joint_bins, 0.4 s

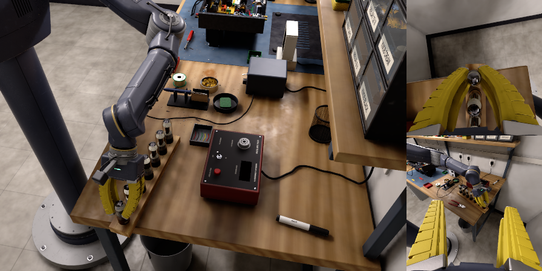R joints 4 38 47 133 -112 117 -54, 380 -376 1156, 54 77 -36, 79 -60 -11, 110. L joints 69 3 -89 79 -131 67 -14, 598 -205 868, 14 -45 -88, -96 -29 0, 19. Camera 1008 -489 1609, -36 60 -72, 86 51 0

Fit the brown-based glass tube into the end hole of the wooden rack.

128 128 128 128 128 128 128 255 128 128 128 128 128 128 128 97
